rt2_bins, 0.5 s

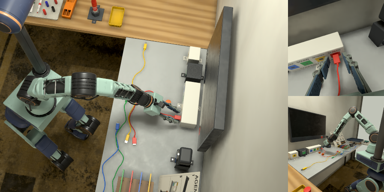R 592 336 61, 71 29 -64, 38 -92 1, 45. Base. Camera 735 -241 1721, -18 32 -93, 83 56 3

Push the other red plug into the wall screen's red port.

0 120 124 139 128 128 116 172 128 128 128
